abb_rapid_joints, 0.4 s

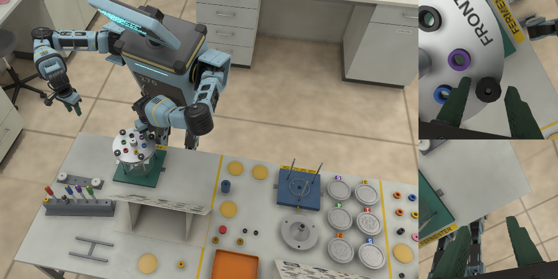R joints 119 61 -95 121 101 -93 60, 389 -276 309, -1 1 -100, -1 -100 -1, 44. L joints 122 22 -112 130 -87 69 164, 296 66 215, 1 1 -100, -86 52 0, 42. Torso joints 487. Base. Camera 1058 748 1539, -53 -26 -81, -45 89 0
T_ROB_R: MoveAbsJ [119.5,60.8,-94.7,120.8,101.1,-93.3,60.4], vmax, fine, tool0;
T_ROB_R: g_MoveTo 43.7;
T_ROB_L: MoveAbsJ [122.4,21.6,-111.5,130.0,-86.9,69.1,163.8], vmax, fine, tool0;
T_ROB_L: g_MoveTo 42.2;
Set_torso [487.1];
Set_base [0.0,0.0,0.0];

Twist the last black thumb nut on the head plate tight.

T_ROB_L: MoveAbsJ [122.4,21.6,-111.6,130.0,-86.9,69.0,163.7], vmax, fine, tool0;
T_ROB_L: g_MoveTo 22.2;
Set_base [0.1,-0.1,0.0];
